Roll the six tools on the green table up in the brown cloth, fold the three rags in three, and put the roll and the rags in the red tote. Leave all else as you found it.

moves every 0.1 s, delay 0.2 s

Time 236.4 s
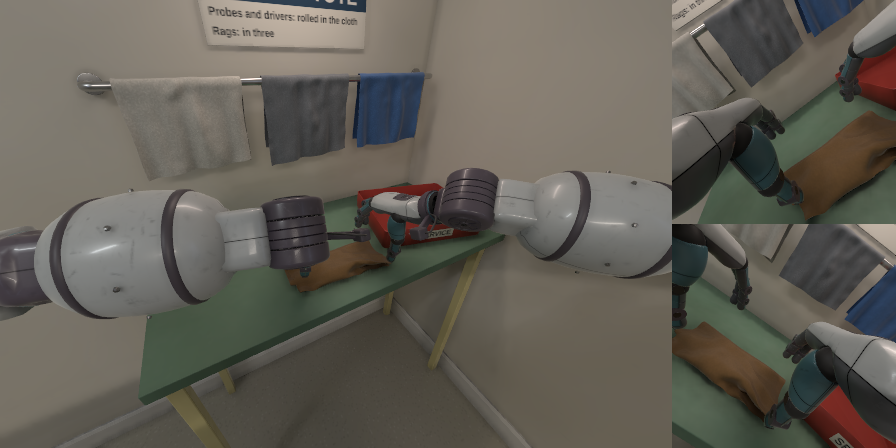C533 R527590379482595527447468579100t521497654i530618655m506618655e655550295 L480587364491594532526534409100t521502653i530382655m505382654e382548289 E483533

R495501509 L493503514
R495501509501500500500 L493503515
R495501509 L494503514
R496501508 L494503513
R497500507 L495502510e498498499
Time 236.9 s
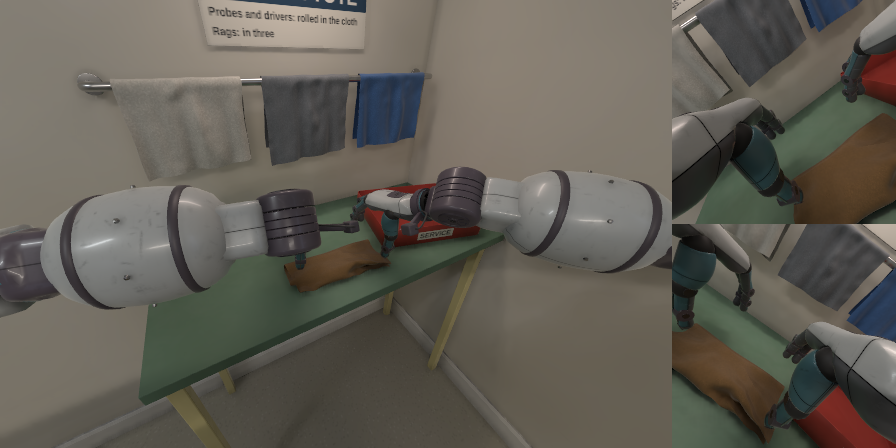C533 R525591384482594527447467578100t521497654i530618655m506618655e652552299 L477589372491594532526534410100t521502653i530382655m505382654e381549288 E483533

R497500505 L496501508
R498500503501501501500 L498500505
R499500502
R500500501500500500500
R500500500 L500500500
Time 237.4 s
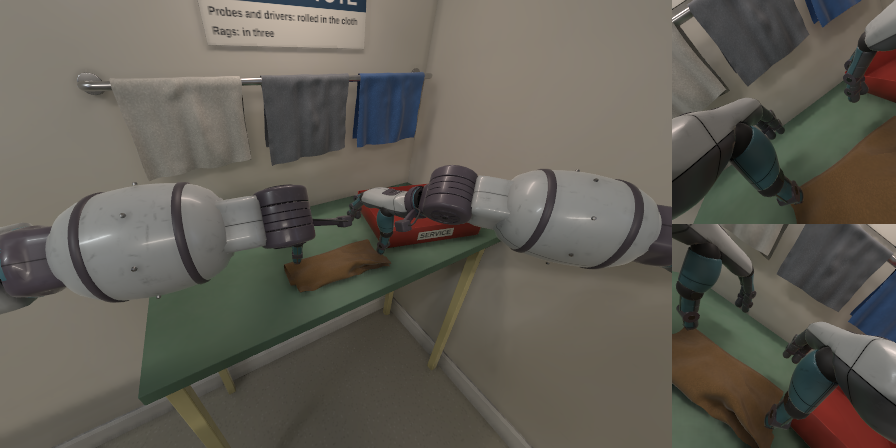C533 R523591387481594528448466579100t521497654i530618655m506618655e651552300 L475589376491594532526534410100t521502653i530382655m505382654e381548288 E483533

hold
hold
Rt500495500i500506500m500505500 L500501501t500504500i500497500m500497500
R500501500t500492499m500509500 Lt500507500i500493500m500493500
R499502501499500499500t501491498i500509499m500511500 L500502503498500500500t500509499m500490500
R498503502498500498500i500507499 L500503504497500500500t500507499i500495500m500491500
